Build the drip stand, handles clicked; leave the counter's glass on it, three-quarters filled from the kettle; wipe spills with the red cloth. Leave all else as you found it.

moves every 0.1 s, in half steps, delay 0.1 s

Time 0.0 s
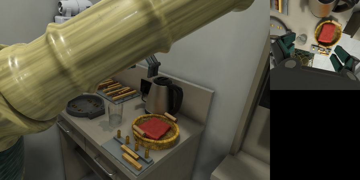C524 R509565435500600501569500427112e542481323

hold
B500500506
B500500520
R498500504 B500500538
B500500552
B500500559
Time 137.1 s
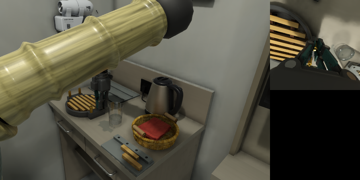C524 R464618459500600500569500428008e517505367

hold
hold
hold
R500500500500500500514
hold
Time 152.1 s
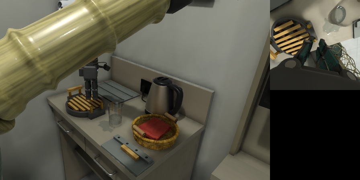C524 R459599443500600500502500400019e518489353

R576494398499544498500
R575500400499544498500
R575506400497544499500e526480393
R573518402498544501500e524488397
R572534403499542498500e524500404
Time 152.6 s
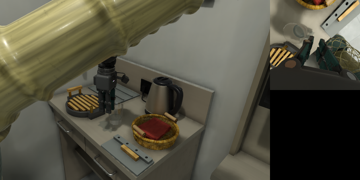C524 R480600416500600501461500408019e527483323

R570546407499540498500e524510414
R569550409497540499500
R565546414497538499500
R553542425499532498500
R539534444499522498500
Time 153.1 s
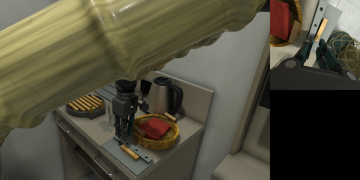C524 R497613392500600500431500428019e533487300

R521526471499512498500
R509518492499506498500
R502510499
hold
hold
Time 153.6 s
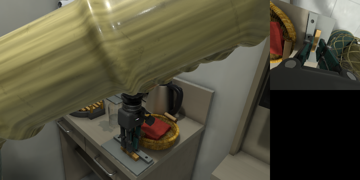C524 R500617388500600500427500432019e534489297

R500498500
hold
hold
R500508500
R502518499
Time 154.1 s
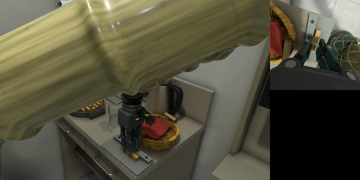C524 R500617388500600500427500432019e534489297

R502522499
R499522498
R497514499
R498504501
hold
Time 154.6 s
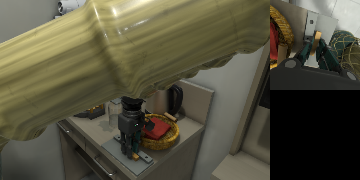C524 R500622388500600500427500432019e535491299

R500500500500500500481
hold
hold
hold
hold
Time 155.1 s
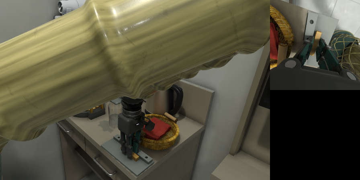C524 R500622388500600500427500432016e535491299

hold
R498498501
R498490501
R500476500
R500450500
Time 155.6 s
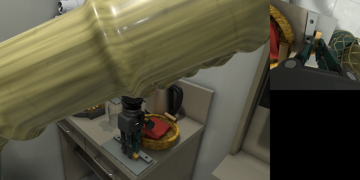C524 R500619388500600500427500432015e535490298

R498428501
R496422508498496501500
R492428517498490501500
R480446542500474500500
R464464568500456500500
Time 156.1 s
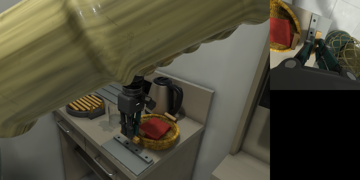C524 R498601392500600500434500425015e531482294

R452474593500442500500
R447476606500434500500
R443480609501430502500
R443490609501430502500
R443498609501430502500
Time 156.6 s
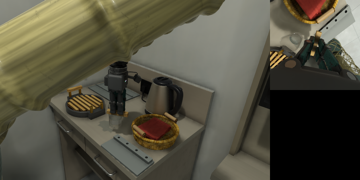C524 R484595420500600499489499401015e528484323

R443500609501430502500
R443500609503430501500
R443500609503430501500
R449502600503436501500
R456506588503444501500
